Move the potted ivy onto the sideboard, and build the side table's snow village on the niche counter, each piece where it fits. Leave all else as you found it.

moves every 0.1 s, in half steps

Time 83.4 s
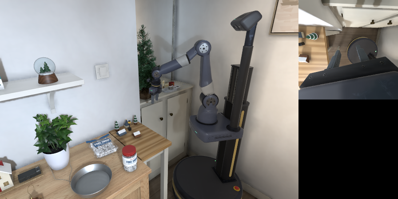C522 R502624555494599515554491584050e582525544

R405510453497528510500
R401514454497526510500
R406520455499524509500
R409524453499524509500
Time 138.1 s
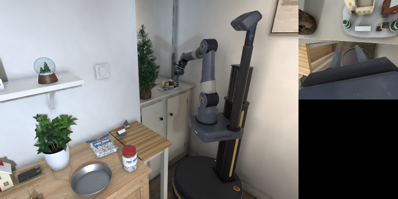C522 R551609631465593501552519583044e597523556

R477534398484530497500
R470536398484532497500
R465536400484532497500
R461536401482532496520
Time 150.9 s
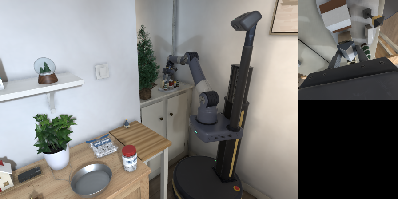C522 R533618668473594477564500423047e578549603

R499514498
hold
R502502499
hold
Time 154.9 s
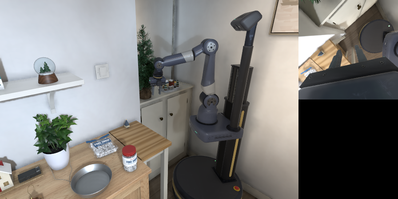C522 R504607549492598517594502533043e590523542

R406534448509480507500
R406536455508482506500
R403538460506484506500
R403544464506482506500
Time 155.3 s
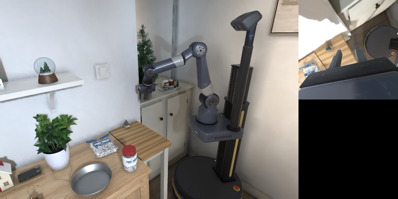C522 R484615538486596522588502547043e571528538

R405548470508482506500
R407554471508482506500
R413558471508484504500
R419564469508484504500
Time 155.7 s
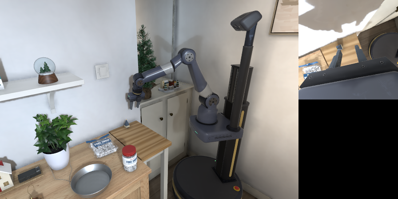C522 R465627531480594526581501558043e553537532

R429566472508486504500
R444560479506488504500
R464548487503492503500
R481532494
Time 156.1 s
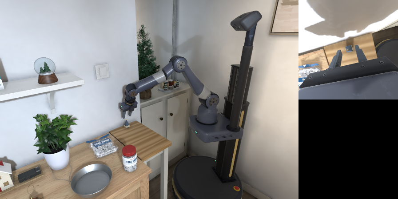C522 R452640526476593528576499565043e541547527

hold
hold
hold
hold
hold
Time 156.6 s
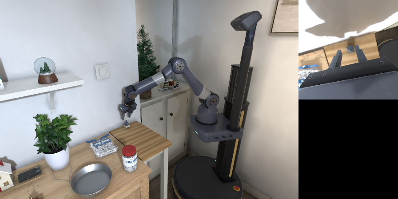C522 R452641525476593528576500565043e540548527

hold
R502498506
hold
R503498503
hold
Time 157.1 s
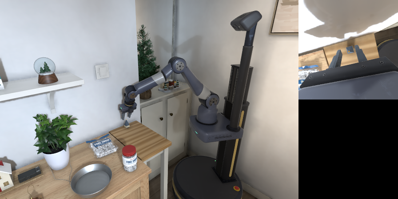C522 R452641526476593528576500565043e540548527

hold
R502522499500498500500
R503546497498496501500
R504556499
R503552501
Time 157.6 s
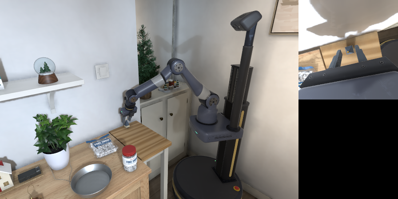C522 R452650525475593527574501567043e538551526

R501542502
R501528502
R503514501
hold
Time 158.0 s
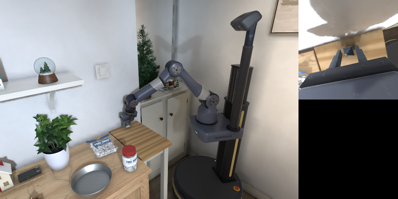C522 R452657526475593527575501567043e535554526

hold
R503498501501500502460
R501498502501500502460
R500498500500500500462
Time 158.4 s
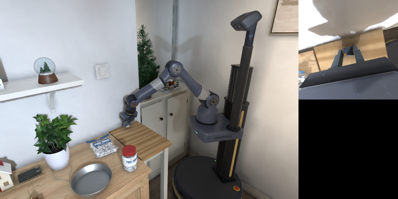C522 R452657526474593527574501567030e535553526

hold
R503496501
R503482501
R503464501
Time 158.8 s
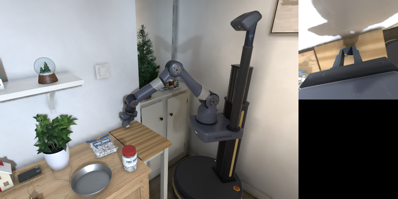C522 R452655525475593527575501567027e536553526

R503446501
R503436501
R501432502
R501440502
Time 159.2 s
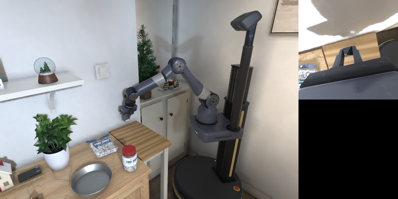C522 R452643525475593527574501567027e540548527

R503454501
R503466501
hold
R501494502
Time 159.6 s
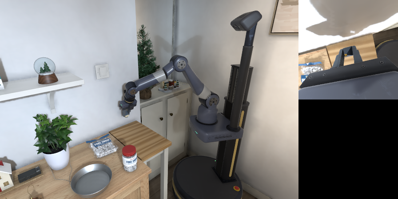C522 R452635525475593527574501567027e542546528

hold
R503498501
R505494502
R513478506500496500500
R526460514501492497500
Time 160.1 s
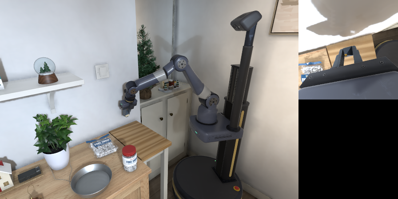C522 R453634526474593527574501568027e544544528

R551450524501486496500
R571450532500482494500
R585456536502480493500
R594464537502478493500
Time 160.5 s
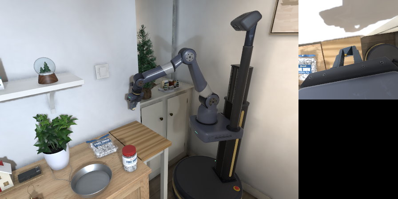C522 R467623532474594525564498576027e558534533

R598472538502478493500
R599480535502478493500
R602488536501478491500
R601492539502480493500
